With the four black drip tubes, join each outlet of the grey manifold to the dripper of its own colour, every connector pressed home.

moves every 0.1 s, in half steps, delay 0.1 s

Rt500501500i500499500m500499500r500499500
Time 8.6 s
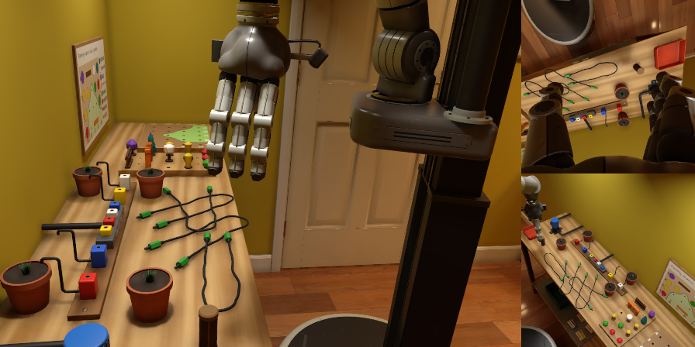C521 R502550407500600500480500402152t500408676i530590678m500590678r470590678e550432478

R493504513500498500500t500509500i500491500m500491500r500491500
R479512532500496500500t500512500i500488500m500488500r500488500
R462524560500492500500t500511499i500489499m500489499r500489499
R448534584500488500500t500508499i500490499m500490499r500490499
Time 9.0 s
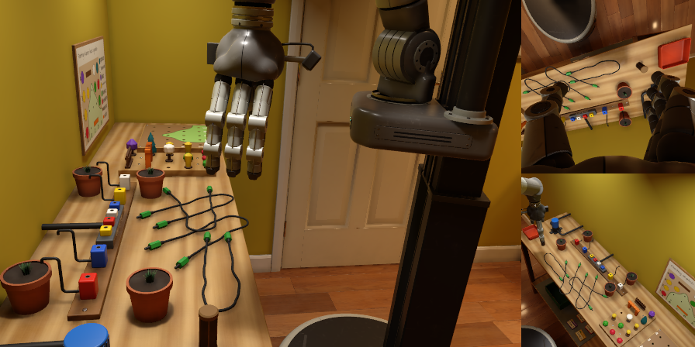C521 R500551410500600500481500402143t500415677i530582679m500582679r470582679e550432479

R441540595500488500500t500507500i500489500m500489500r500489500
R438542601500486500500t500506500i500488500m500488500r500488500
R437542604500486500500t500507500i500489500m500489500r500489500
R435542605500486500500t500507499i500495500m500495500r500495500
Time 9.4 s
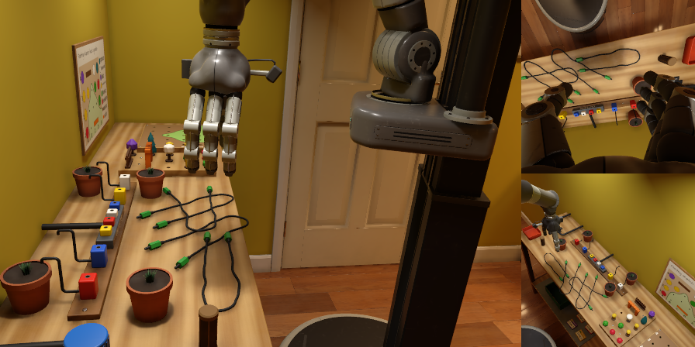C521 R485561433500600500492500400118t500425676i530567678m500567678r470567678e545433486

R437542604500486500500t500508499i500497500m500497500r500497500
R436542602501486502500t500506500i500499500m500499500r500499500
R437544604501486502500t500508501i500492500m500492500r500492500
R437544604501486502500t500502500i500499500m500499500r500499500
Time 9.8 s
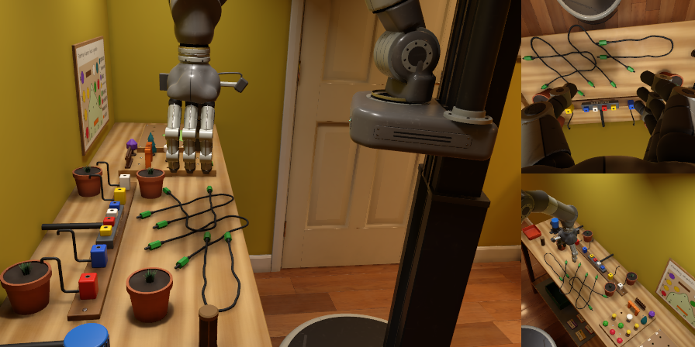C521 R471570457500600500504500400106t500433676i530562678m500562678r470562678e537436494

R434542603501486502500t500509500i500495500m500495500r500495500
R436540602500486500500t500501499i500503500m500503500r500503500
R436542602500486500500
R435542605501488502500t500498500
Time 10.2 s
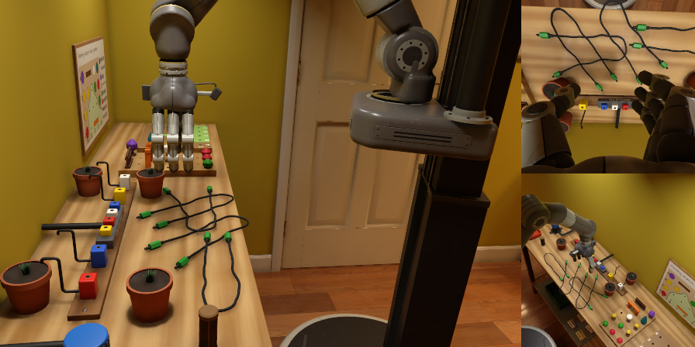C521 R457580480501600500515499401098t500438676i530559678m500559678r470559678e527443504

R437542604501488502500
R438542601501486502500
R441540595501486502500
R447534582501488502500
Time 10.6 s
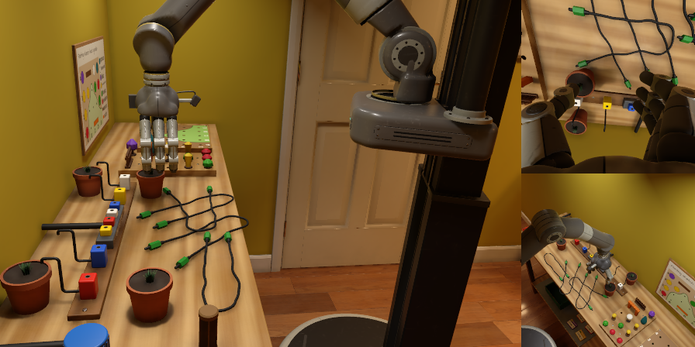C521 R445588500501600500524500403101t500436676i530561678m500561678r470561678e517454516

R462526563501492502500
R473518542501494502500
R484510525
hold
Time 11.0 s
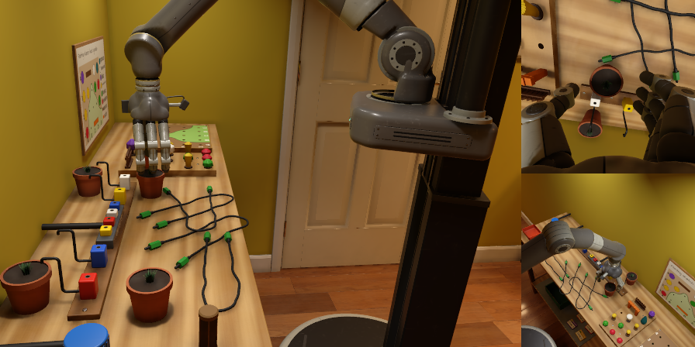C521 R436595515501600500531500405101t500436676i530561678m500561678r470561678e511463524

R499500503
hold
hold
R501502497
R500516496
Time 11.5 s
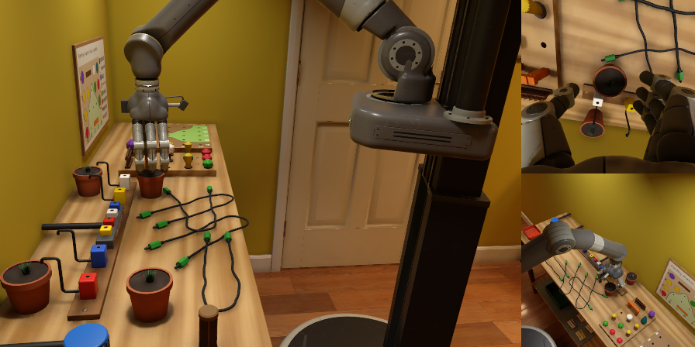C521 R435595517500600500531500405101t500436676i530561678m500561678r470561678e511463524

R499534494
R497550495
R498556497
R499546498
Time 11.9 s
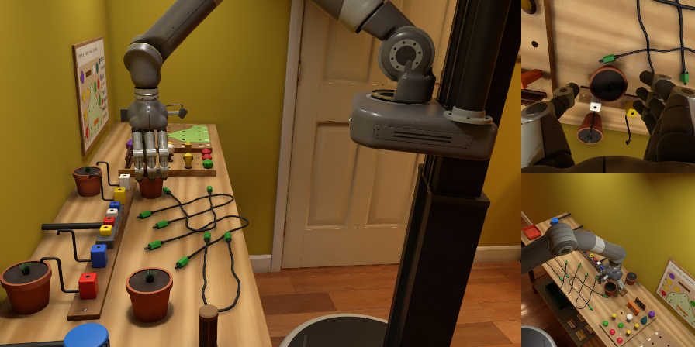C521 R435602515501600500531500405101t500436676i530561678m500561678r470561678e508467524

R500530500
R501514502
hold
hold
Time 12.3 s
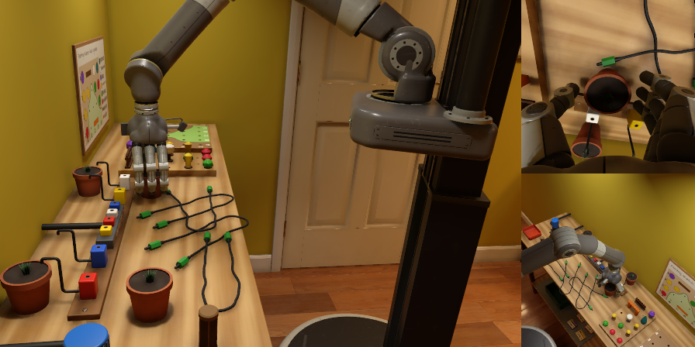C521 R435609515500600500531500405101t500436676i530561678m500561678r470561678e505472524

hold
Rt500510500i500491500m500491500r500491500
Rt500514500i500488500m500488500r500488500
Rt500512500i500488500m500488500r500488500
Ri500488500m500488500r500488500
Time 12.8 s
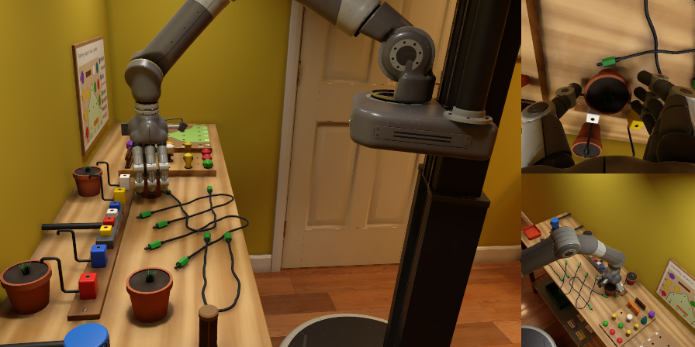C521 R435609515500600500531500405088t500443676i530555678m500555678r470555678e505472524

Rt500503500i500488500m500488500r500488500
Rt500507500i500489500m500489500r500489500
Rt500511500i500495500m500495500r500495500
Rt500502500i500499500m500499500r500499500
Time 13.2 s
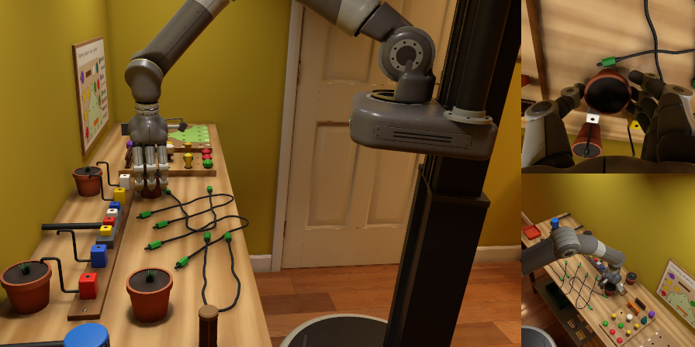C521 R435609515500600500531500405068t500450676i530541678m500541678r470541678e505472524

Rt500501500i500499500m500498500r500499500
Rt500505499i500497499m500494499r500497499
Rt500511498i500494499m500492499r500494499
hold
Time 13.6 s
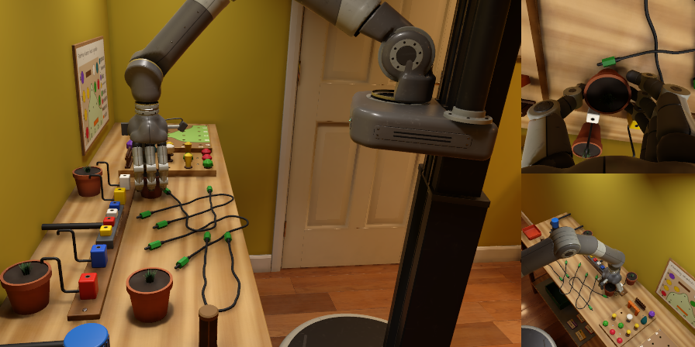C521 R435609515500600500531500405064t500453676i530539678m500540678r470539678e505472524

Rt500513497i500493499m500489498r500493499
Rt500512498i500494499m500486498r500494499
Rt500512498i500494499m500485497
Rm500484498r500496500
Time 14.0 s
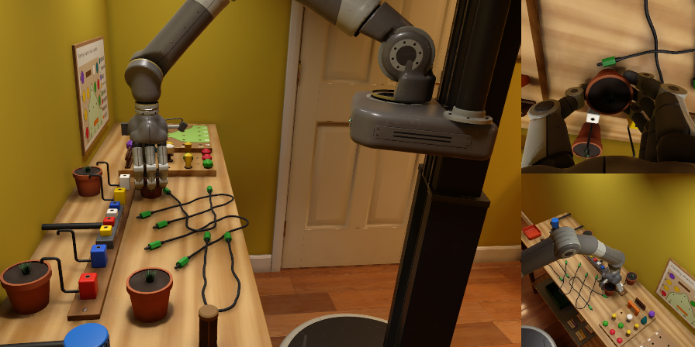C521 R435609515500600500531500405060t500458675i530533677m500541678r470531677e505472524

hold
R502492499m500484497
R502476499
R505458504500508500500
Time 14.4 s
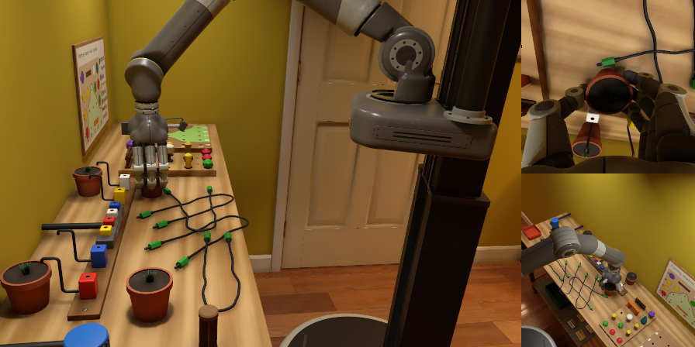C521 R435608515500600500531500405059t500458675i530532677m500541679r470528677e506471524

R512448514500524500500t500510499i500496500m500485497r500501500
R523454524500542500500t500509499
R534476532500554500500m500486497
R537492534500562500500t500509499i500497499
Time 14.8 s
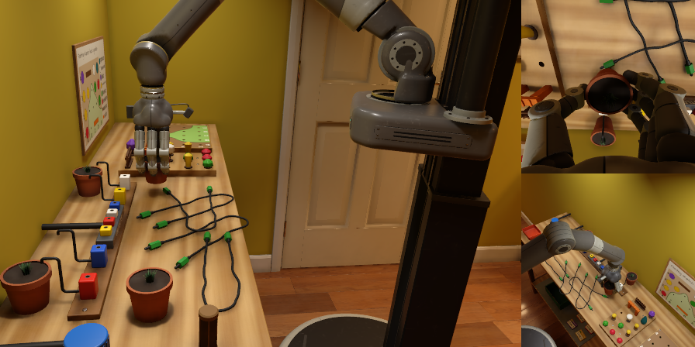C521 R439599519500600500508500400060t500458675i530532678m500541679r470529677e511464524

R537498537500564500500
R538498539500564500500t500508499r500501500
R539498538499564498500t500509499
R538500536499564498500
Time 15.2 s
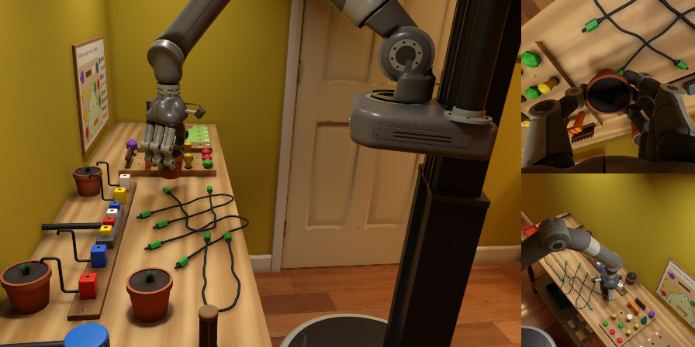C521 R446599526500600500465500406060t500457675i530532677m500541679r470529677e515458523

R537500537500564500500t500511499i500496499m500485497r500499500
R537498534502562499500m500484497
R536498532502558499500
R533504530500552500500m500485497
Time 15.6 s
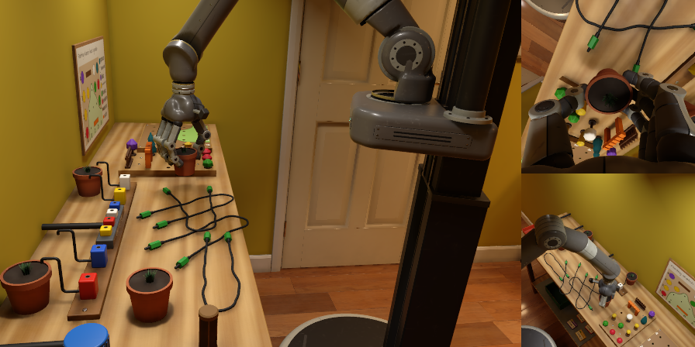C521 R454599534500600500425500434060t500457675i530532677m500541679r470529677e518454523

R529516527500546500500t500510499m500488498
R522528522500536500500t500509499i500497500r500501500e489510497
R511538512500520500500t500508499
R505540504500508500500t500507499i500498500m500488498
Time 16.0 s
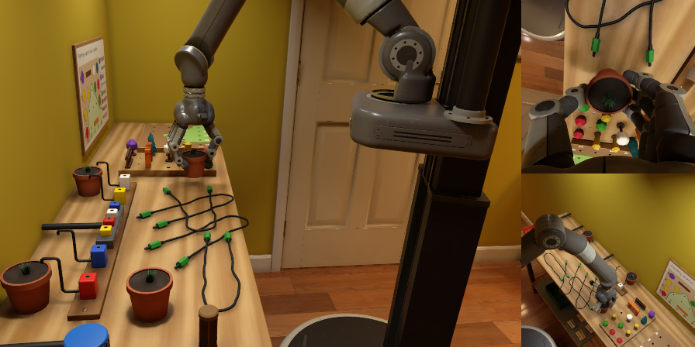C521 R461602540500600500406500465060t500457676i530532677m500541679r470529677e518454522

R501530502500502500500r500501500
R500518500
R499506498500500500500t500506499m500487497
Rt500507499m500486497
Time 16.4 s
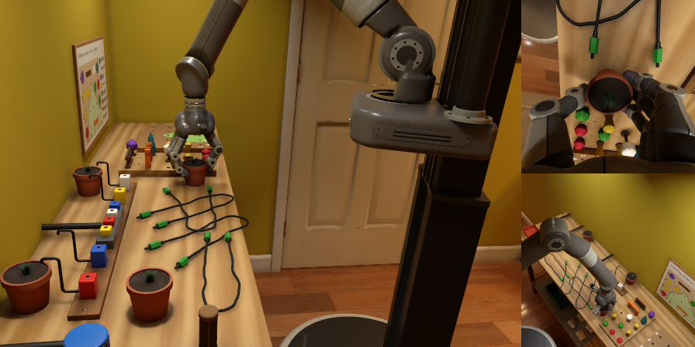C521 R461609541500600500405500468060t500457676i530532678m500541679r470530677e514459523

hold
Rt500509499i500497499r500499500
Rt500505500i500499500m500493499
Rt500499500i500501500m500500501r500501500
Rt500498500i500502500m500502500r500502500
Rt500497500i500503500m500503500r500504500
Rt500497500i500504500m500504499r500505500
